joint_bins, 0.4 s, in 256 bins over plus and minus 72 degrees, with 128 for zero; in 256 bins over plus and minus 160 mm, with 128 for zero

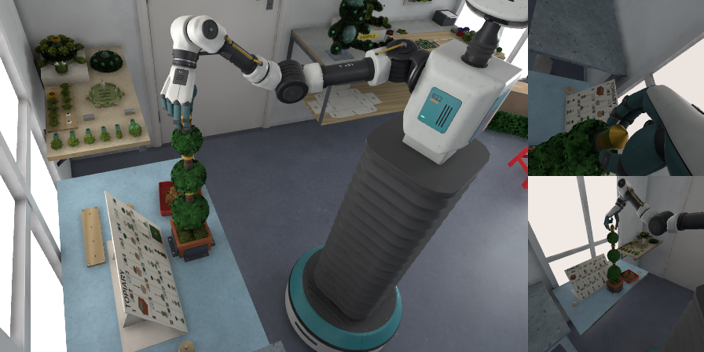R joints 69 32 57 47 -106 -46, 589 -441 567, 0 0 -100, 77 64 0, 30, tips 15 24 124, 23 69 125, 6 69 125, -10 40 66, -21 39 60. Torso joints 455. Base. Camera 1036 241 1197, -53 -46 -71, -73 68 11

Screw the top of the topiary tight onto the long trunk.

127 128 129 127 129 131 53 128 132 128 128 124 128 128 125 128 128 128 128 128 128 128 128 128 128 128
